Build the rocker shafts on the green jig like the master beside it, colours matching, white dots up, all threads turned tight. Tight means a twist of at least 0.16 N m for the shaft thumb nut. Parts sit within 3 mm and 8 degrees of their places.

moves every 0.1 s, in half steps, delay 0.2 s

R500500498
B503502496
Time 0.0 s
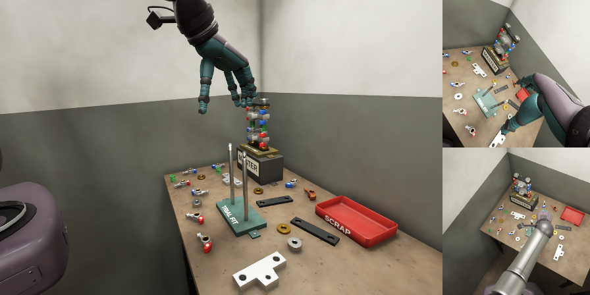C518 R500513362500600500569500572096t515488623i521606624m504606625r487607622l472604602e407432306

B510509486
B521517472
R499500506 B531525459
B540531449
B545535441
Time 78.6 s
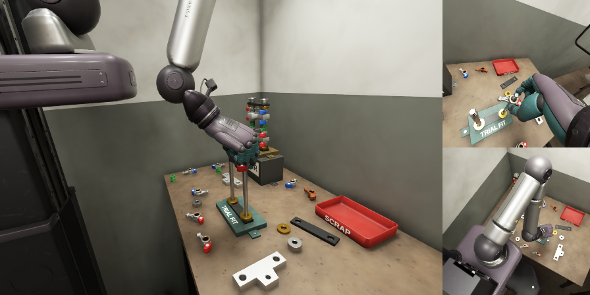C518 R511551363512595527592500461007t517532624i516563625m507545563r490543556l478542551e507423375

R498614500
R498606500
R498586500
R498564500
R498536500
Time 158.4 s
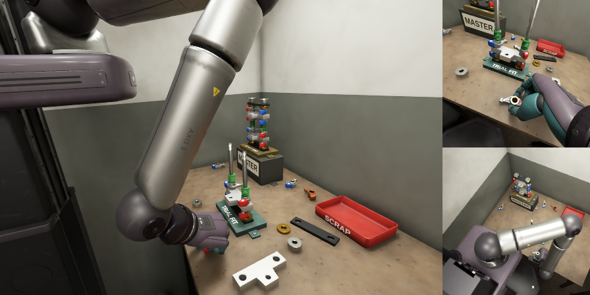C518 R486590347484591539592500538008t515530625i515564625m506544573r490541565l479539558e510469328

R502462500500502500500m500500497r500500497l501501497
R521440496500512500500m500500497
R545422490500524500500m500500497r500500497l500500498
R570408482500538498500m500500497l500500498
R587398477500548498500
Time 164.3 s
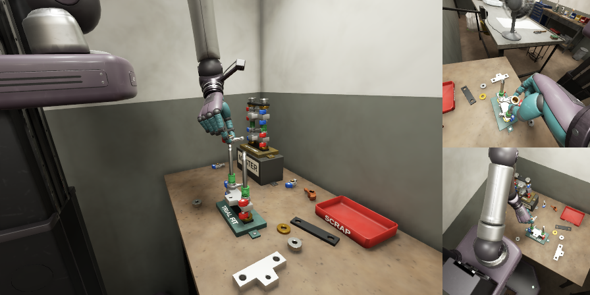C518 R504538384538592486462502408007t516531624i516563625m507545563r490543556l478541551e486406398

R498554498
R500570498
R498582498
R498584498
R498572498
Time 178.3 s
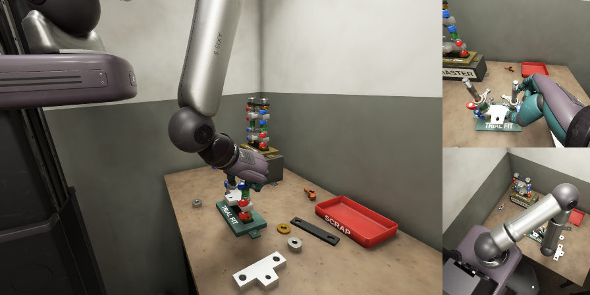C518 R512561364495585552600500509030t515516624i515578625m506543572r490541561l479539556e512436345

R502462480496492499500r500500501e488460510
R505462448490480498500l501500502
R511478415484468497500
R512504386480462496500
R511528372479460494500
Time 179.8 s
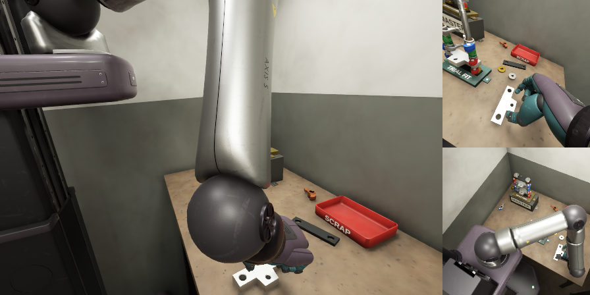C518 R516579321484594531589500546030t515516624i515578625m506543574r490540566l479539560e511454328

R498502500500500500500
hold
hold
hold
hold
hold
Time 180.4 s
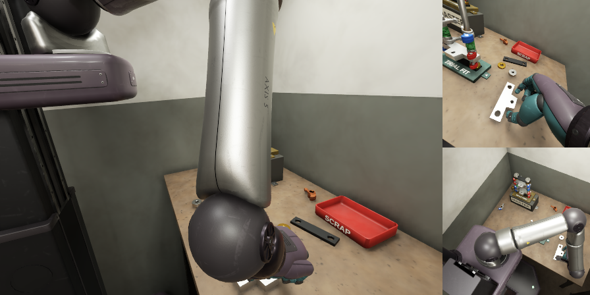C518 R515582320484594530589500546030t515516624i515578625m506543574r490540566l479539560e510457327

R498498502
hold
R497498504
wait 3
R504510503
R507522505
R509534508
R509538508
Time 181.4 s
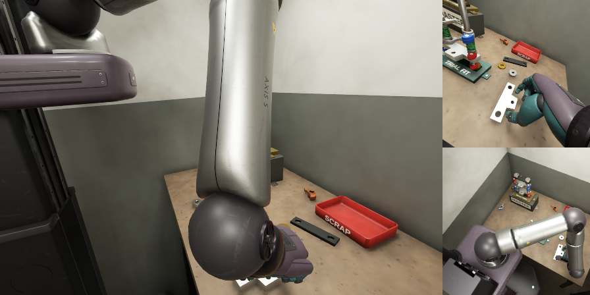C518 R516582321484594530589500546030t515516624i515578625m506543574r490540566l479539560e511457328

R505536505
R502530502
R500518502
hold
hold
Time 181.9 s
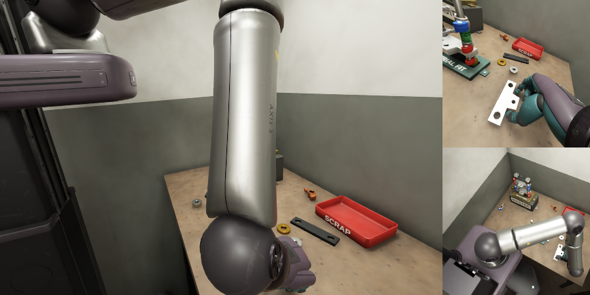C518 R517589322484594531589500546030t515516624i515578625m506543574r490540566l479539560e510463327

hold
hold
Rt500506500i500494500
Rt500502500i500498500
Rt501511499i501490499m500500499r500500499l500500499
Rt500504500i500495500m500500501r500499500l500500501
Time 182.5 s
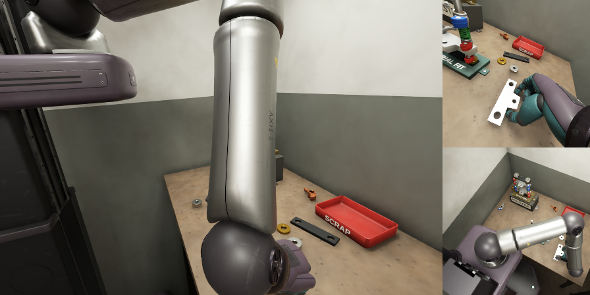C518 R518590322484594530589500546026t515518624i515575625m506543574r490540566l479539560e510464327

Rt500504500m500500501r500500501l500500501
Rt500504499i500496499r500500501l501500500
Rt501514497i502486497m500500497r500501498l500500498
Rt502523494i503477493r500500497l501500497
R498496500t502524493i503476492m500500497r500500497
R498482500t502525492i503475492m500500497r500500497l501500497
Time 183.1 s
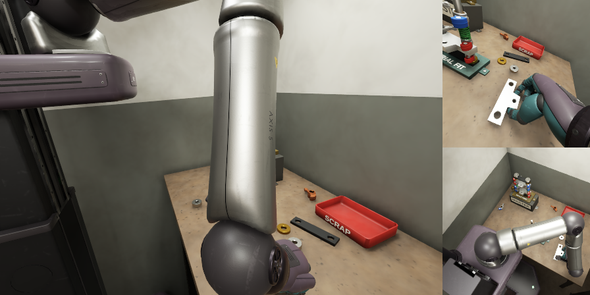C518 R518590322484594530589500546018t515524624i516570625m506543573r490540565l479539559e510464327

R500462500500504500500m500500497r500500497
R509440506500518500500m500500497r500500497l500500498
R520424512502538500500m500500497r500500497l500500498
R529414517504556501500
R535412522504568501500m500500497r500501497l500501498
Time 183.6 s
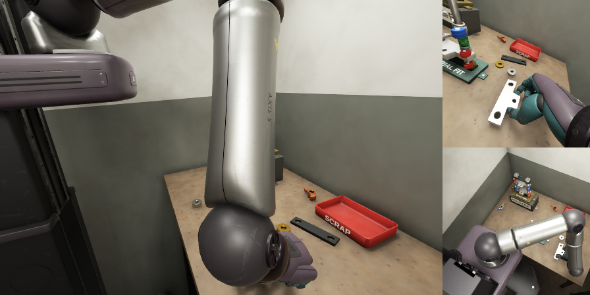C518 R519585322486594531591500542017t515525624i515570625m506543568r490540561l479539555e511460328

R534408535506574501500e492394531
R529406544506576501500e490392543
R520402556506576499500t503524493m500501498r499501498l500501498e488390557
R513400565504574499500
R505398572504570499500
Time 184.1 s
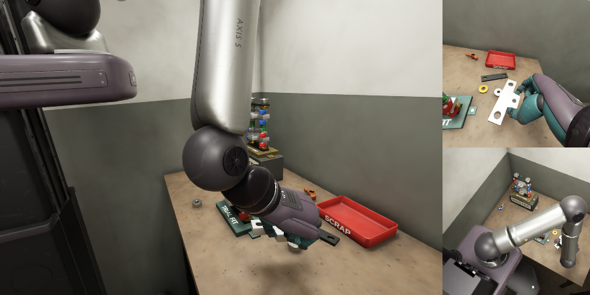C518 R526567328502593537600500495017t515525624i515570625m506543565r490541558l479540553e510440332

R500400577504566499500m500501499r500502499l500501499
R492404578504564499500
R486410579504560499500
R476418575504558499500
R469426572502554498500
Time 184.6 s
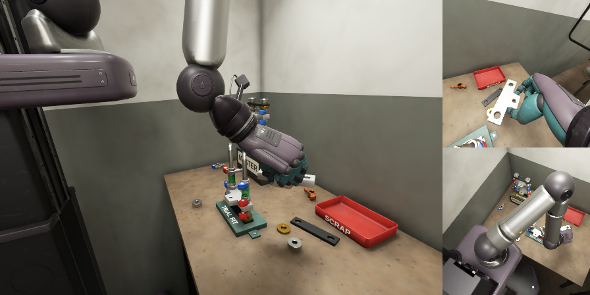C518 R528547343520592534587500450018t515524624i515570625m506545563r490543556l478542551e505418349

R455438567502552498500
R444448565502550498500
R426464562502550498500e445468614
R412476557503546496500
R408488548500542498500
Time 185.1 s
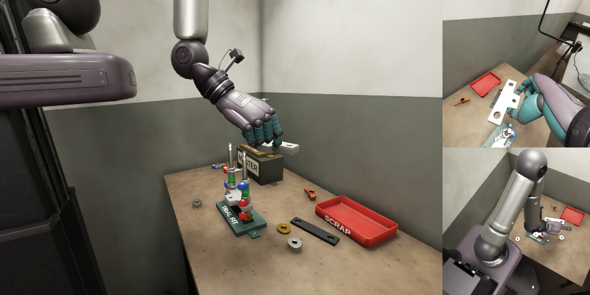C518 R520533358534591526560500420018t515524624i515570625m506545563r490543556l478542550e492401375

R414496539500536498500
R432504528500528498500
R450510519500520498500
R470510509500512500500
hold
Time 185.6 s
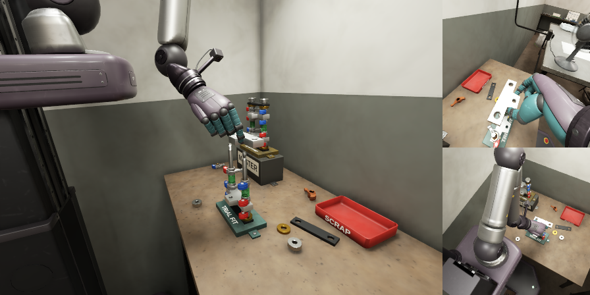C518 R506532366540590518541500409018t515524624i515570625m506545563r490543556l478542550e487402389

hold
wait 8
R499500496
hold
Rt502525493i504475492
hold
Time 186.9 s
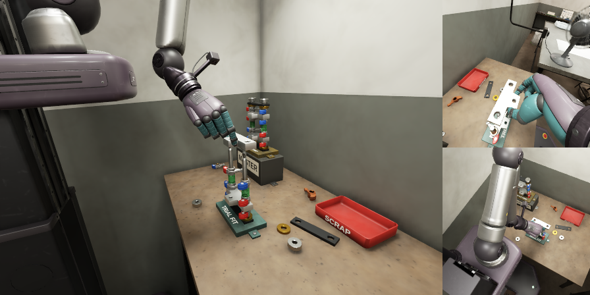C518 R503534367540590516537500407018t515524624i515570625m506545563r490543556l478542550e487404393

hold
R498498500
R497500504
R494500509
R494502511500500498500
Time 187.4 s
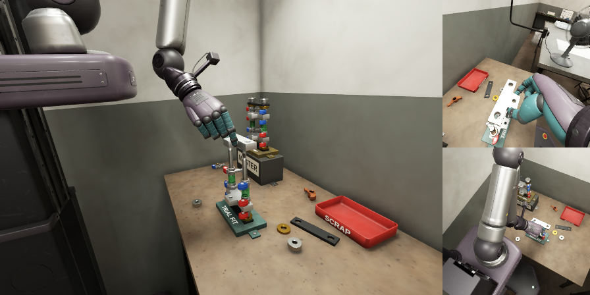C518 R503534367540590516537500407018t514524624i515570625m506545563r490543556l478542550e487404393

R494502513
R494502513
R494502513
R494502511
R496504511
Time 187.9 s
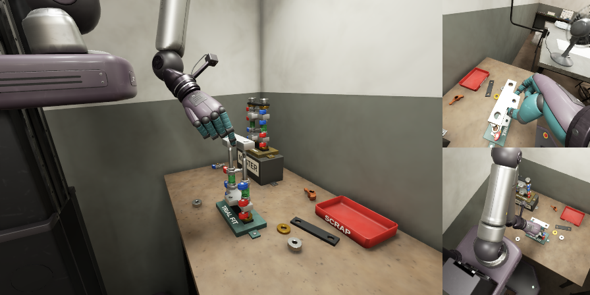C518 R502534369541590516537500407018t514524624i515570625m506545563r490543556l478542550e487405395

R496506509
R497510506
R498512502
R498514500
R498514500
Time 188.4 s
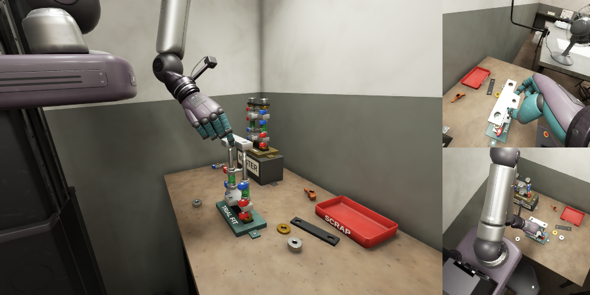C518 R502536372541590516537500407018t514524624i515570625m506545563r490543556l478542550e487406397

R498514498
R498514498
R498514498
R498514498
R498514498
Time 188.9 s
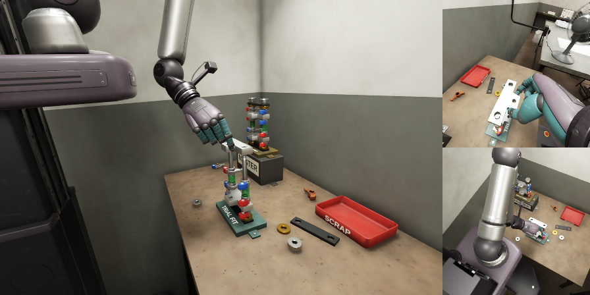C518 R502539372541590516537500407018t514524624i515570625m506545563r490543556l478542550e490411399

R498514498
R498514498
R498514498
R498514498
R498514498
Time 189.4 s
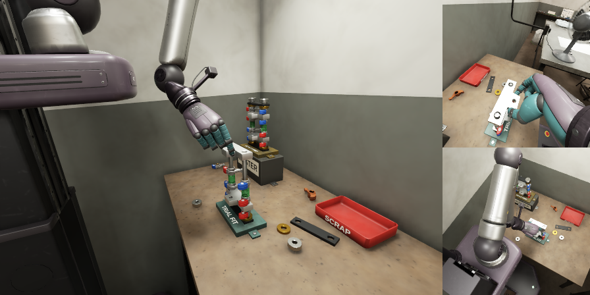C518 R502542372541590516537500407018t514524624i515570625m506545563r490543556l478542550e492414400

R498510498
R498506498
hold
hold
hold
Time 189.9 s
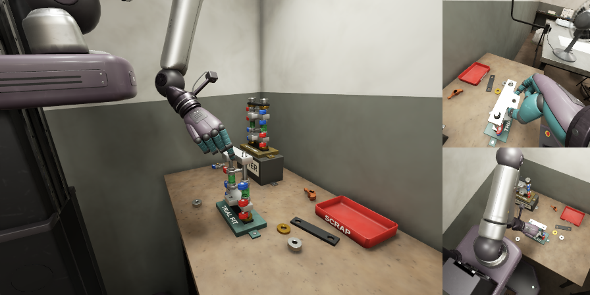C518 R502545372541590516537500407018t514524624i515570625m506545563r490543556l478542550e493418401

R498514498502500500500
R498530498
R498546498
R498554498
R498548498
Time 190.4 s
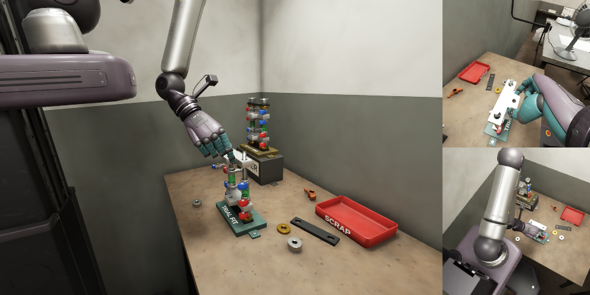C518 R502548372541590517537500407018t514524624i515570625m506545563r490543556l478542550e495420402

R498536498
R499520496
R498510498
hold
R498500498
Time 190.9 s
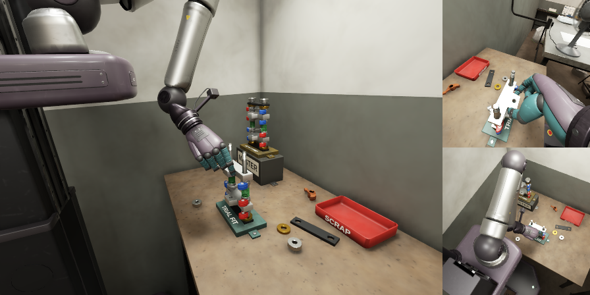C518 R502556372541590517537500407018t514524624i515570625m506545563r490543556l478542550e499431404

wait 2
Rt501513497i502487497
Rt500501500i500499500
Rt500498500i500502500
Rt500496500i500504500
Rt500492500i500508500m500499503r500499502l500499501
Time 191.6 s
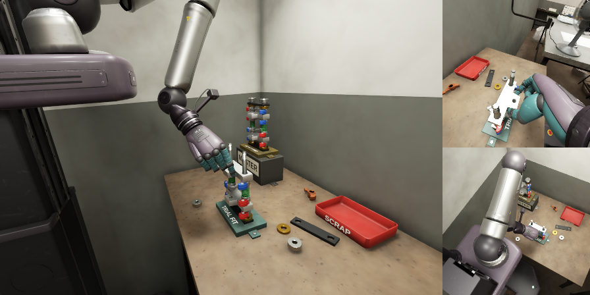C518 R502556372541590517537501407020t514523625i515571625m506545563r490543556l478542550e499431404

Rt500492500i500508500m500499507r500496504l501498505
Rt500495500i500503500m500498507r500499505l500499504
Rt501499500m500499507r500499503l501498504
Rm500500505r500501505l501499504
Rl501499504
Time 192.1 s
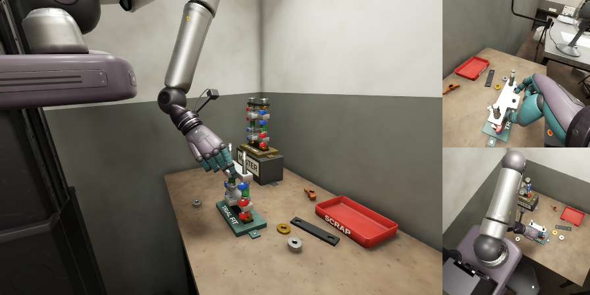C518 R502556372541590517537500407031t514515625i515579625m506544569r490540559l478540554e499431404

R498490500
R496474501500502500500m500500501r500500502
R489462514500510500500l500500501
R478460533498522498500r500499501
R465466557500530500500r500499501
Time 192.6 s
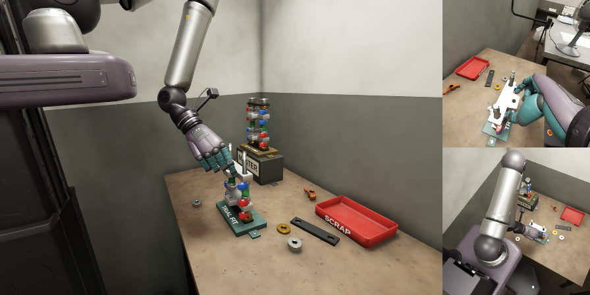C518 R501555372541590517537500407030t515515625i515578625m506543574r490541564l479539559e498430404

R455472579500530500500
R456484600500512502500
R466498612499482504500
R479510614499454504500
R491518606499434504500
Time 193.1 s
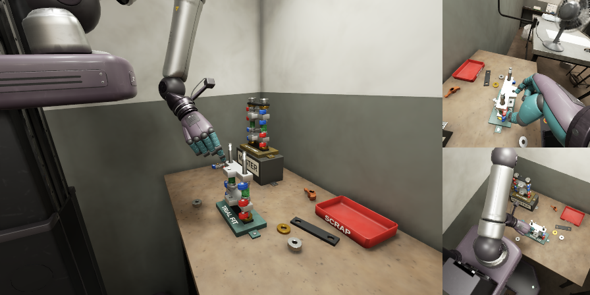C518 R495548383543590510523500403030t515515625i515578625m506543574r490540566l479539559e490420408

R497522597499424504500
R503522588497420504500
R506522582497420504500
R508522579498420502500
R509524577498420502500
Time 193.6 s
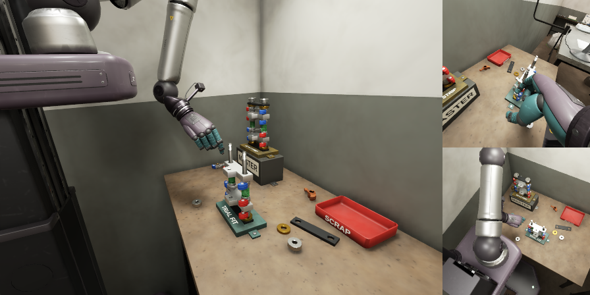C518 R493552407532591526564500423030t515515625i515578625m506543574r490540566l479539559e482423419

R509524573498422502500
R509524573498422502500
R510524571498422502500
R508524568498422502500
R508524567498422502500
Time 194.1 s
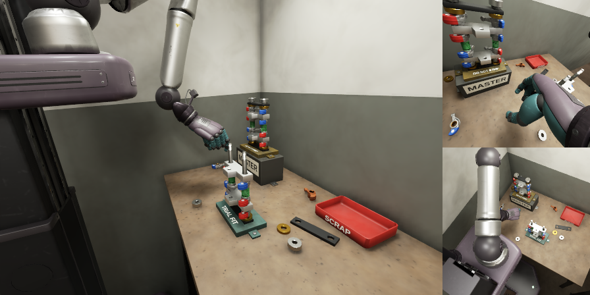C518 R494557422515592536593500462030t515515625i515578625m506543574r490540566l479539559e481426422

R506522566498422500500
R506522566496420499500
R505522564496422497500
R503524562496422497500
R502524557496422497500
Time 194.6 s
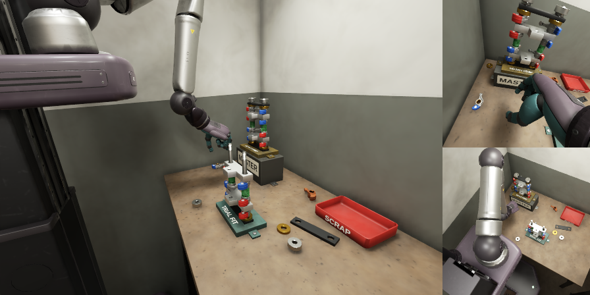C518 R495562436494593536599500516030t515515625i515578625m506543574r490540566l479539559e484429421

R501524553496422499500
R499522551498424498500e531516477
R496522546498426498500e531518477
R493522541498426498500e528522479
R491522537498428498500e531524477
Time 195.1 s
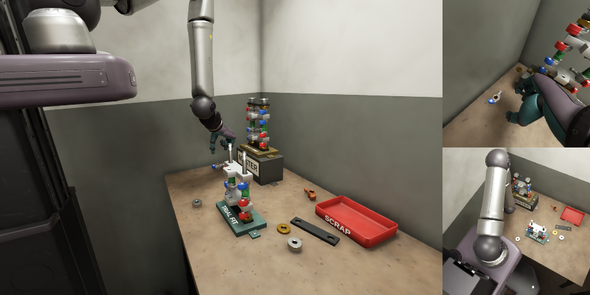C518 R495567448478594526577500564030t515515625i515578625m506543574r490540566l479539559e489432417

R490524533499428496500
R490528531499432496500
R489534528499436496500
R491540525499442496500
R491544519501452496500
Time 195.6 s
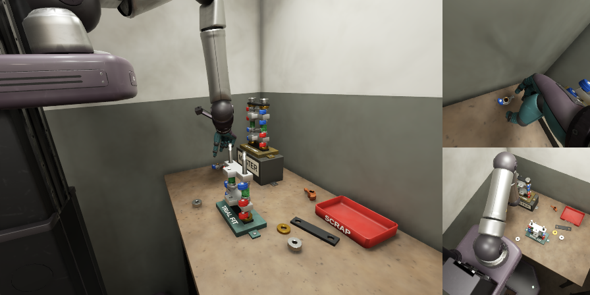C518 R493572456471595511537500593030t515515625i515578625m506543574r490540566l479539559e494437414

R492546513500466498500
R495538505500480498500
hold
R498510500500496500500
hold
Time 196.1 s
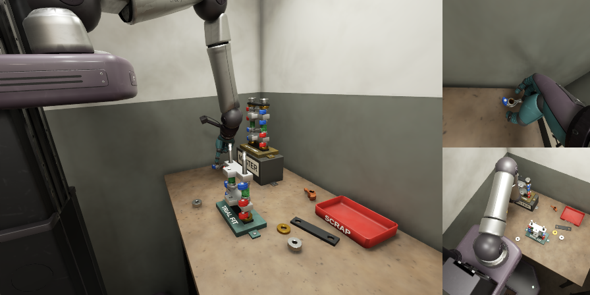C518 R492581460471596502507500600030t515515625i515578625m506543574r490540566l479539559e495447416

hold
R498498498
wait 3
R499508504t500505500i500496500
R498520510t501507499i501494499
R498534512t500504500i500496500
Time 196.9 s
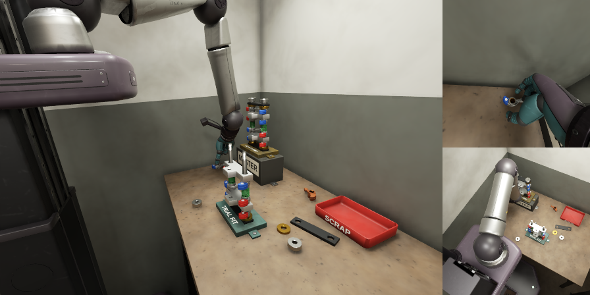C518 R491582460471596501505500600030t515515625i515578625m506543574r490540566l479539559e495448416

R498538512t500508499i501492499m500500499r500500499l500500499
R499536506t500499500i500501500m500501500r499500500l501500500
R500528502t500499500i500501500r500500501
R498518500m500500501r500500501l500500501
hold
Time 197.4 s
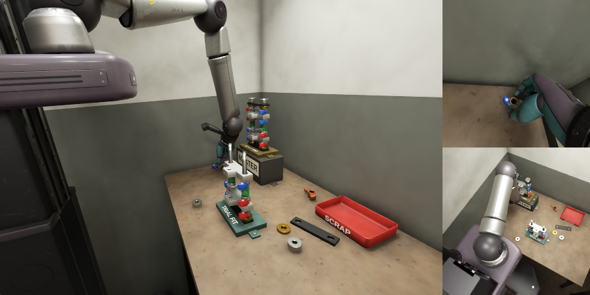C518 R491588462471596501505500600018t515524624i516570625m506543573r490540565l479539559e495454418

R498502498
hold
hold
Rt500512500i500490500
hold
Rt500512500i500489500
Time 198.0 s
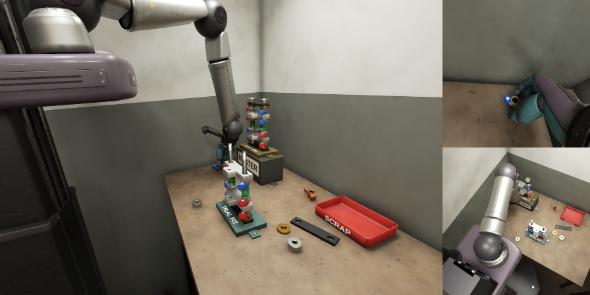C518 R491590462471596501505500600023t515521624i515573625m506543574r490540566l478539560e495457418

Rt500502499i500498499l501500499
Rt501506498i501494498m500500498r500500498l501500498
Rt501511496i502489496m500500497r500500497l501500497
R498488498t501513496i502487496r500500497
R498472498t501510497i501489497m500500497r500500497l501500497
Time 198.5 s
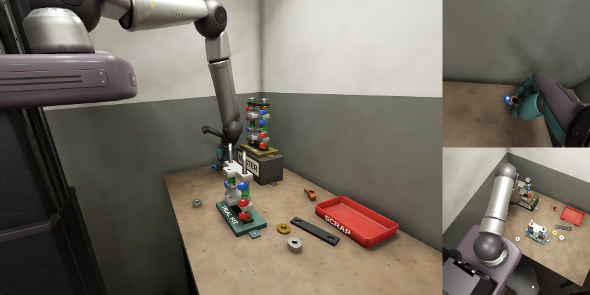C518 R491590462471596501505500600009t515530624i515564625m506543574r490540566l479539559e495457418

R498446487500496500500t500505499i500494499m500500497r500500497
R496420467500490500500m500500497r500500497l501500498
R494398442500482500500t500506498m500500497r500500497l500500498
R494386418500474500500t501508498i502492498m500500497l500500498
R498382398500468500500t501510497i502490497m500500497r500501497l500501498
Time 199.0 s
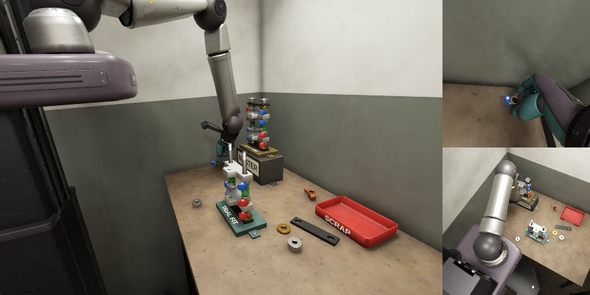C518 R491584461471596501503500600008t515531624i515564625m506544569r490540561l480539555e494450417

R507388381500464500500t501512497i502488496m500500497l500501498
R513394370500462502500t502513496i502487496m500500497
R520400365500462502500t502515495i502486495m500501498r499501498l500501499
R523406362500460502500m500501498
R525410360498460502500t502515495i502485495r500501499l500501499
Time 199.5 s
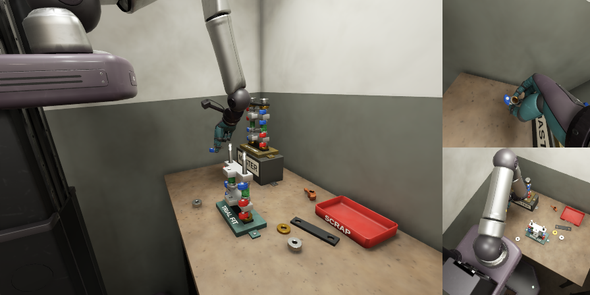C518 R492562442472596495483500598007t515531624i516563625m507544565r490541558l479540552e493429410

R528412357498460502500r500502499l500501499
R528414357498460502500
R530416355498460502500
R530420353500458502500
R533428351500456502500e503468450
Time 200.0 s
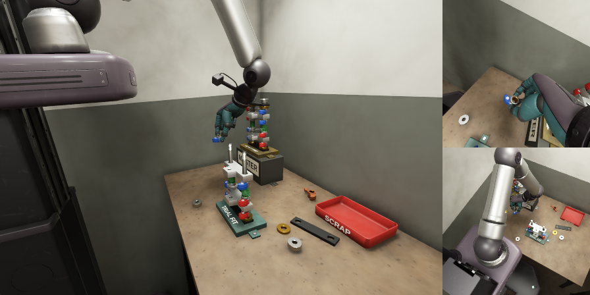C518 R498544414474596488457500590007t515532624i516563625m507545563r490543556l478542551e492415401

R537438348498456502500
R538458354498456502500
R540486367498460500500
R534510392498466500500
R526524423498476500500
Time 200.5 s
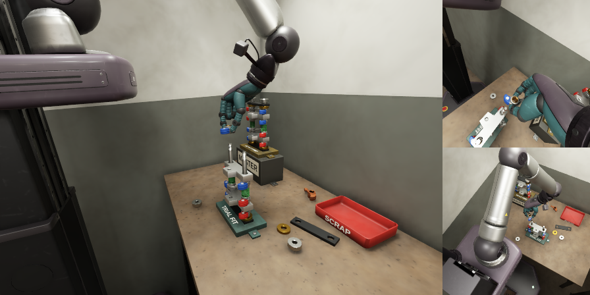C518 R505531385479596481433500574007t515532624i516563625m507545563r490543556l478542551e492409392

R514524454498484502500
R507516475
R502508488500496500500
hold
hold
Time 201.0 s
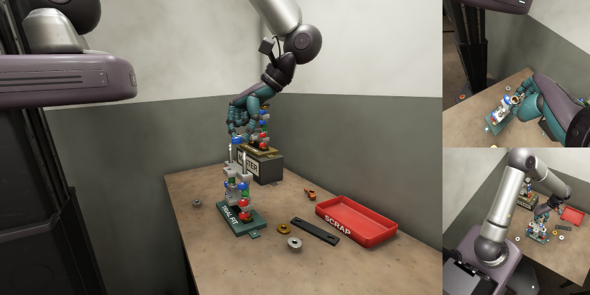C518 R510534370482596477422500562007t515532624i516563625m507545563r490543556l478542551e498414389

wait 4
R498498500
hold
hold
hold
R503502484502500498500
R507506473504500499500
R508512467504500499500
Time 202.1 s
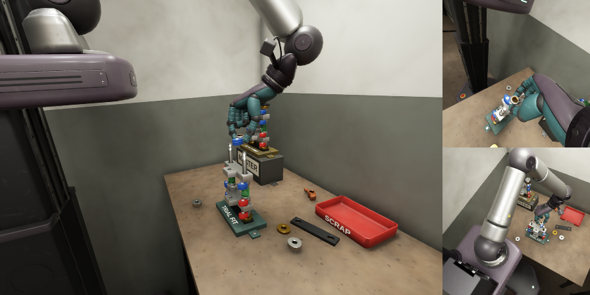C518 R511534370482596477421500562007t515532624i516563625m507545563r490543556l478542551e498414389

R507516471504500499500
R506522481
R502526490
R499528496
R498530498
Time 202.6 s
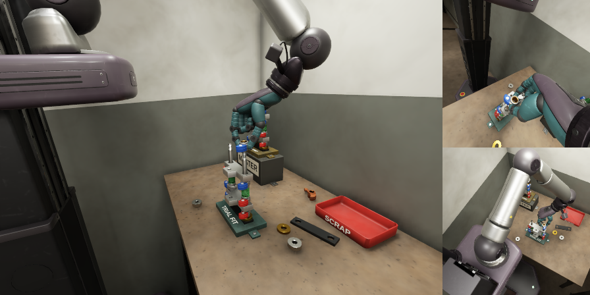C518 R512537365483596480421499562007t515532624i516563625m507545563r490543556l478542551e501417386

R498534498
R498538498
R498546498
R498550500e520536491
R500544500e518534491
